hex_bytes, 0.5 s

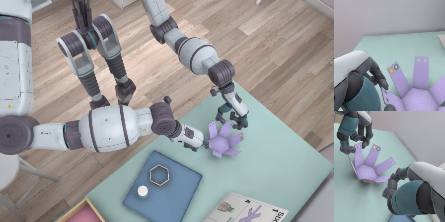R 139 1013 384, -3 100 -1, 97 3 -22, 0, tips 45 96 117, 40 136 150, 7 50 80. L 332 1068 505, -15 93 -34, -92 0 39, 18, tips 24 -31 133, 25 -84 135, 9 -55 86. Base. Camera 1932, 5 88 47, 100 -6 0

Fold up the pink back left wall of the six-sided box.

39345A8177F57DA4D1FFF8008008008008008008008008007F99427FA90B80456CDD6800800800800800800800800800800800800
